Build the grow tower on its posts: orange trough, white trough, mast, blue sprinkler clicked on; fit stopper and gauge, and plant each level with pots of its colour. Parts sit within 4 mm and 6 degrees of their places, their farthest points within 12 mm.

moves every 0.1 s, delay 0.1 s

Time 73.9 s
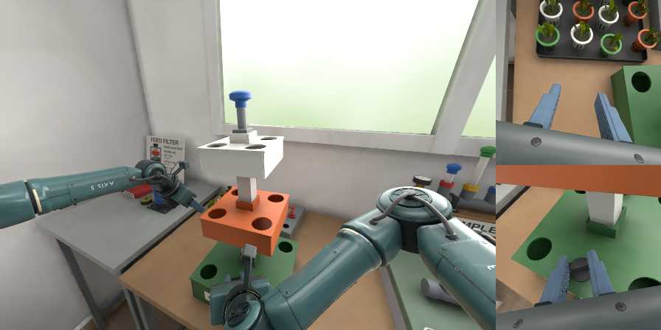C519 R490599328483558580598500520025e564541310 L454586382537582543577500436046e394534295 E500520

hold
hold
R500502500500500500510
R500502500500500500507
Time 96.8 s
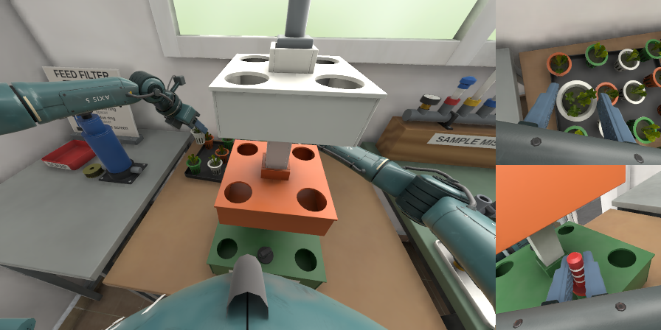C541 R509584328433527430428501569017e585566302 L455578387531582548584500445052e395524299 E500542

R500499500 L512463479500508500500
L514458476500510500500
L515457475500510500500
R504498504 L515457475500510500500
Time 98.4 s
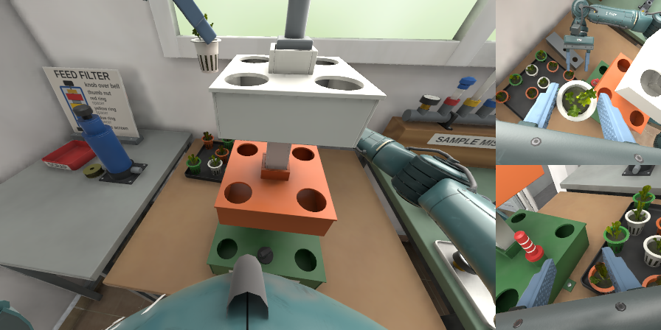C541 R512585355422547459454501589062e581557307 L482506345555582514526499403052e403498293 E500542

R489504511502506497500 L522477475500517500500
R495502506501504498500 L523487475500518500500
L523494476500518500500
R500500500 L521499478500516500500
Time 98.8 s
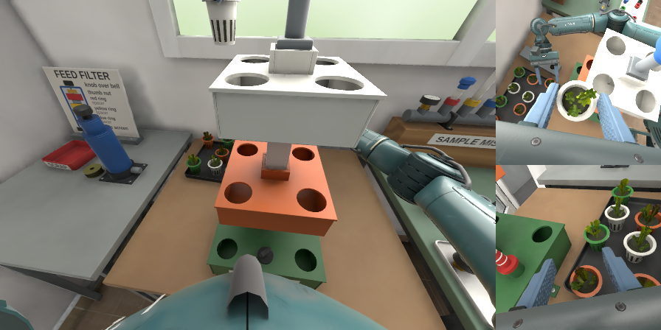C541 R507587359421553468462501593062e579557308 L491496333557582499500499400052e412494295 E500542

L519502481500514500500
L514503486500511499500
L509502490499507500500
L504501495499504500500
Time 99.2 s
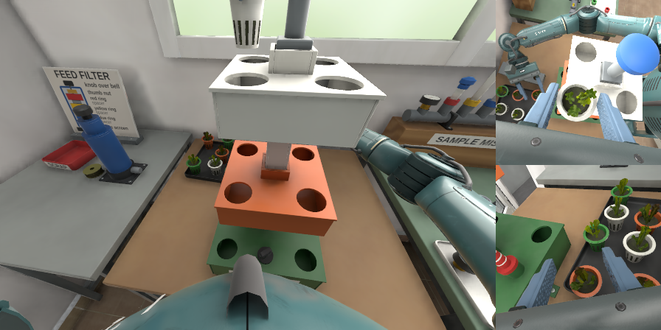C541 R507587359421553468463501593062e579557308 L500496325556582487478499402052e417494297 E500542

hold
hold
L500500500
R500501500 L501502499
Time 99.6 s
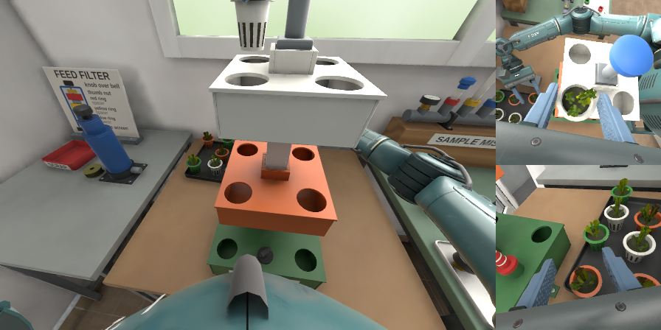C541 R507587359421553468463501593062e580557308 L501496324555582484475498403052e418494298 E500542

R501508500 L502510496
R501516500 L503519494501500501500
R500522500 L503525496e488507499
R500523500 L501527499
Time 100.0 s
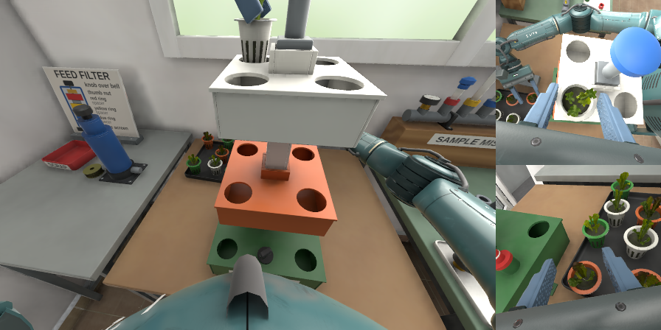C541 R508592359421553468463501593062e579558308 L502502322555582485475499403052e416496298 E500542

R500520500 L500522500
R500515500 L500514500
R500508500 L500506500
R500502500501500500490
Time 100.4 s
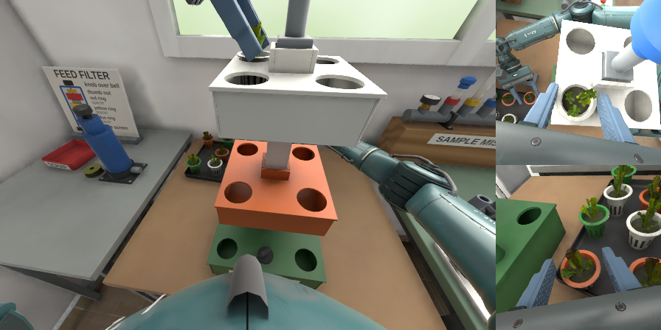C541 R508600359421553468463501593062e577562307 L502510322555582485475499403052e412499299 E500542

hold
L500500500500500500509
hold
L500499500
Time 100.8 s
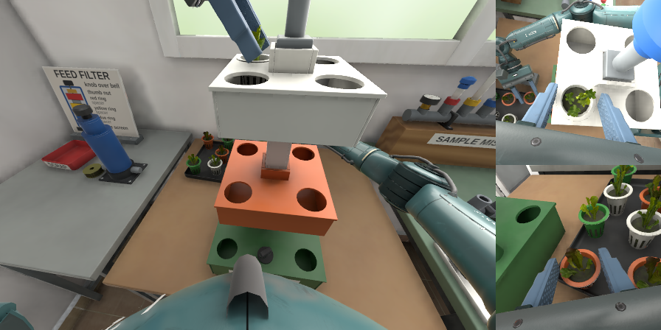C541 R508600359421553468463500593053e577562307 L502510322555582485475499403059e412499299 E500542

hold
R500499500 L499499500
R500494499 L497497501500498500500
R501488499 L493495502500496499500
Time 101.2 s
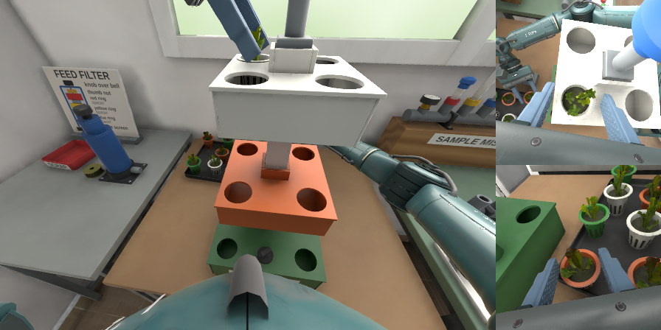C541 R508599359421553468463500593053e577562307 L501510322555582485475499403061e412499299 E500542

R504484497 L483495506500493498500
R507482495500501500500e517491497 L473499511500490498500
R514476491499503500500 L467507519499487497500
R521470485499504500500 L466516525499486497500
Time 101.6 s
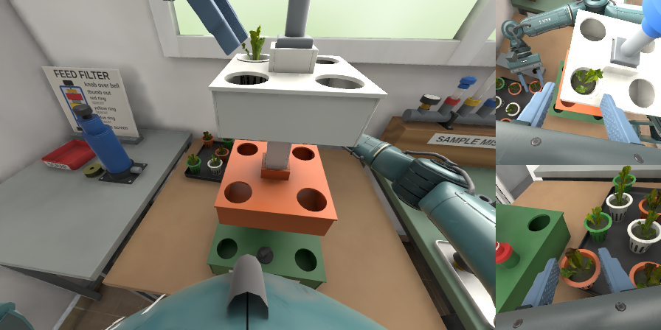C541 R510592358421553469464500593053e582559306 L493509326559581492487500401061e406500296 E500542

R526466481500504500500 L472525532500486497500
R529465479500504500500 L480531537500486497500
R532466478500504500500 L486535539500486497500
R534468478500504500500 L488536539501486498500e491515500
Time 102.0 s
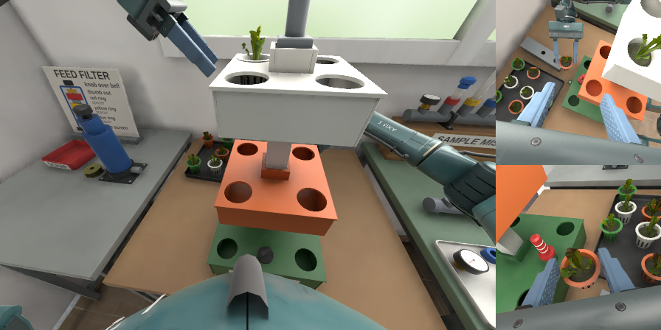C541 R522577349419553475470500595053e599554298 L482520340563578505509499400061e395508293 E500542

R535469478500504500500 L488536538501484498500e492513499
R535470477499504501500 L487536538501483498500e492514499
R530468475499503501500 L486537538501483498500e494513500
R524465473500502500500 L485537537501482497500
